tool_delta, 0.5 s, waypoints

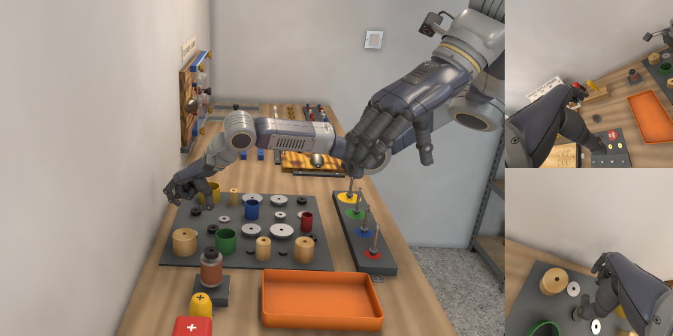R -130 500 865, 0 100 0, -95 0 31, 30, tips 16 16 107, 16 78 108, 6 44 74, -10 40 66, -22 39 59. L 194 218 526, 0 100 0, 97 0 24, 96, tips 15 12 123, 21 -106 124, 4 -106 125, -13 -107 122, -28 -104 102. Base. Camera 574, 1 41 91, 100 -4 0

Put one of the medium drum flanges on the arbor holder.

R500502579501500500499t500500500i499500500m500500500r500500500l500500500 L500500500 B500500500
